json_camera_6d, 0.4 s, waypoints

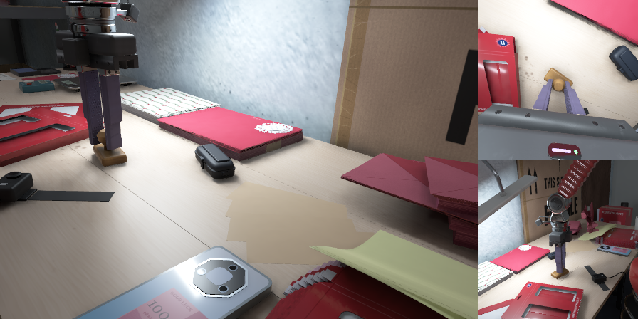R -220 -34 610, -3 93 37, 85 22 -48, 30. Camera 239, 3 -93 -38
{"arm": {"position": [-0.220, -0.034, 0.610], "rotation": [0.526, -0.297, 0.797, 0.850, 0.218, -0.480], "gripper": 0.030}}

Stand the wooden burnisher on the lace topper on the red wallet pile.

{"arm": {"position": [-0.220, -0.049, 0.604], "rotation": [0.526, -0.303, 0.795, 0.850, 0.212, -0.482], "gripper": 0.000}}
